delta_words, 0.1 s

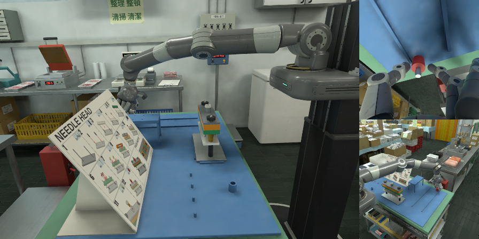R -294 408 1160, -19 98 8, -41 0 -91, 44, tips 0 -35 176, 30 125 157, 0 32 178, -30 122 159. Base. Camera 458, -1 35 94, 100 3 0

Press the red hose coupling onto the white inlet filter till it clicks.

R down 2 tipaway 0 open 1t500500500i500499500m500501500r500503497 B500500500
